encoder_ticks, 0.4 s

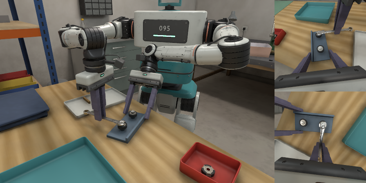R joints 86 26 -82 83 -94 96 -27, 519 -125 843, 0 0 -100, 99 -12 0, 12. L joints 85 8 -101 120 -138 97 110, 426 -26 818, 65 -4 -76, -6 -100 0, 78. Torso joints 264. Base. Camera 964 186 1175, -85 -33 -42, -36 93 0
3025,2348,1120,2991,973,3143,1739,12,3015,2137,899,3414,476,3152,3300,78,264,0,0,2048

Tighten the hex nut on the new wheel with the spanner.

3023,2358,1124,3020,976,3144,1822,0,3014,2134,900,3411,478,3155,3302,60,264,0,0,2048
